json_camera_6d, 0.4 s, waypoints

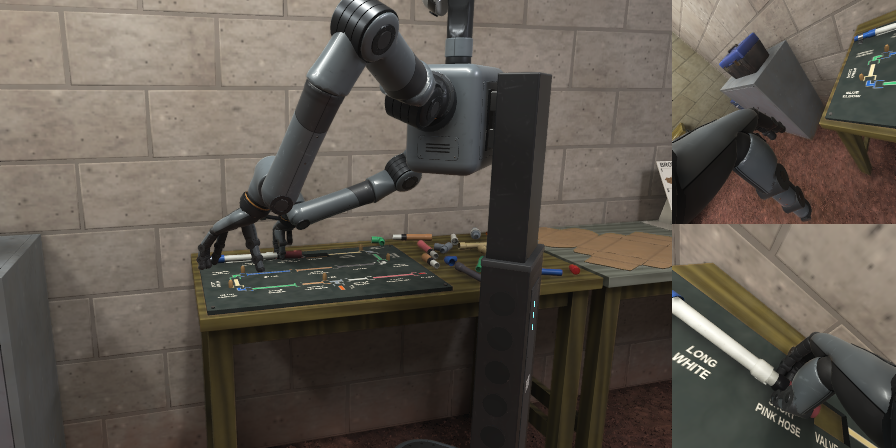R -178 97 1840, -1 97 23, -26 -23 94, 19, tips 16 27 123, 25 63 125, 6 62 125, -14 42 57. L -217 85 1223, -1 97 22, 94 8 -34, 96, tips 17 13 122, 29 -106 123, 6 -107 125, -18 -107 121. Base. Camera 543, 0 -97 -23
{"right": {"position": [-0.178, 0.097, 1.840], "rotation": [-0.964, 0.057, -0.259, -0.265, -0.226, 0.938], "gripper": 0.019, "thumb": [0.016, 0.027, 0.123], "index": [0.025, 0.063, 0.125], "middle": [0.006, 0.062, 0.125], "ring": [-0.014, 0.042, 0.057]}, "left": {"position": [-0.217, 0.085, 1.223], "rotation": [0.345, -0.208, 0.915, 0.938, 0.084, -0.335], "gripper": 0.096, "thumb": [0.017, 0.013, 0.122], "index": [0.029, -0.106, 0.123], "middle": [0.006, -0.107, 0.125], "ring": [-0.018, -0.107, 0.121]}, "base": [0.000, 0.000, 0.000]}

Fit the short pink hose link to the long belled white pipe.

{"right": {"position": [-0.168, 0.071, 1.839], "rotation": [-0.964, 0.056, -0.261, -0.267, -0.225, 0.937], "gripper": 0.026, "thumb": [0.016, 0.023, 0.123], "index": [0.025, 0.066, 0.125], "middle": [0.006, 0.066, 0.125], "ring": [-0.013, 0.042, 0.057]}, "left": {"position": [-0.217, 0.085, 1.223], "rotation": [0.345, -0.206, 0.916, 0.939, 0.081, -0.335], "gripper": 0.096, "thumb": [0.017, 0.013, 0.122], "index": [0.029, -0.106, 0.123], "middle": [0.006, -0.107, 0.125], "ring": [-0.018, -0.107, 0.121]}, "base": [0.000, 0.000, 0.002]}
